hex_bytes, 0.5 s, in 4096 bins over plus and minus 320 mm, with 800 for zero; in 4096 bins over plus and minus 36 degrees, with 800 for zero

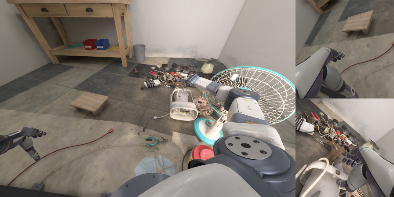R 337 534 759, 4 97 25, 16 -26 95, 49, tips 14 15 124, 21 79 125, 4 79 125, -12 79 122, -27 82 109. L -475 441 185, 0 100 0, 50 0 -87, 96, tips 15 12 123, 21 -106 124, 4 -106 125, -13 -107 122, -28 -104 102. Base. Head -30 42. Camera 772, 0 67 74, 100 0 0

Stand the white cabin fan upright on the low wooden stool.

8008038C88008008007CD800800800800800800800800800800800800800800800800800800800800800000800800800800800800800800800800800800800800800800800800800800
